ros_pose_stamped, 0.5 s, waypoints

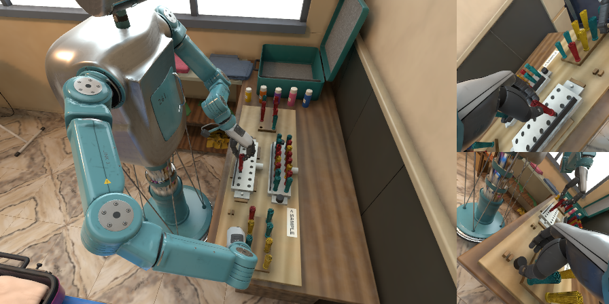R 417 -373 872, 0 0 -100, -11 99 1, 44, tips 15 17 125, 21 76 125, 4 77 126. L 393 -48 943, 0 1 -100, -98 19 0, 13, tips 16 -33 124, 21 -60 125, 5 -60 125. Base. Camera 454 -644 1628, -12 66 -74, 98 17 -1
right_pose: {position: {x: 0.4170, y: -0.3730, z: 0.8722}, orientation: {x: 0.055, y: -0.998, z: -0.002, w: 0.002}}
right_gripper: {position: 0.0442}
right_thumb: {thumb_x: 0.0151, thumb_y: 0.0173, thumb_z: 0.1248}
right_index: {index_x: 0.0207, index_y: 0.0764, index_z: 0.1252}
right_middle: {middle_x: 0.0036, middle_y: 0.0765, middle_z: 0.1256}
left_pose: {position: {x: 0.3933, y: -0.0482, z: 0.9430}, orientation: {x: -0.635, y: 0.772, z: 0.002, w: 0.002}}
left_gripper: {position: 0.0126}
left_thumb: {thumb_x: 0.0155, thumb_y: -0.0326, thumb_z: 0.1243}
left_index: {index_x: 0.0207, index_y: -0.0601, index_z: 0.1254}
left_middle: {middle_x: 0.0046, middle_y: -0.0603, middle_z: 0.1254}
base: {forward: 0.0000, left: 0.0000, turn_left: 0.000}

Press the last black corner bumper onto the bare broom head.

right_pose: {position: {x: 0.4174, y: -0.3750, z: 0.8642}, orientation: {x: 0.056, y: -0.998, z: 0.000, w: 0.001}}
right_gripper: {position: 0.0447}
right_thumb: {thumb_x: 0.0152, thumb_y: 0.0165, thumb_z: 0.1248}
right_index: {index_x: 0.0207, index_y: 0.0765, index_z: 0.1252}
right_middle: {middle_x: 0.0037, middle_y: 0.0766, middle_z: 0.1255}
left_pose: {position: {x: 0.3932, y: -0.0480, z: 0.9437}, orientation: {x: -0.637, y: 0.771, z: 0.002, w: 0.001}}
left_gripper: {position: 0.0002}
left_thumb: {thumb_x: 0.0167, thumb_y: -0.0510, thumb_z: 0.1182}
left_index: {index_x: 0.0208, index_y: -0.0480, index_z: 0.1214}
left_middle: {middle_x: 0.0049, middle_y: -0.0533, middle_z: 0.1224}
base: {forward: -0.0001, left: 0.0008, turn_left: 0.000}
